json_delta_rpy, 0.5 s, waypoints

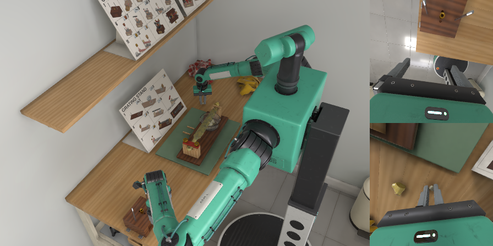R 660 -462 24, -1 -1 -100, 84 55 -1, 13. L 379 405 201, -1 0 -100, 1 -100 0, 110. Base. Camera -179 1010 1483, 40 -60 -69, -86 -51 -6

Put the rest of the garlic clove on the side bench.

{"right": {"position": {"x": -0.3, "y": -0.5, "z": -11.2}, "rotation": {"roll": -0.1, "pitch": -0.3, "yaw": 0.1}, "grip": 0.11}, "left": {"position": {"x": -0.8, "y": -0.2, "z": 0.3}, "rotation": {"roll": -0.1, "pitch": 0.0, "yaw": 0.0}}, "base": {"forward": 0.1, "left": 0.2, "turn_left": 0.0}}
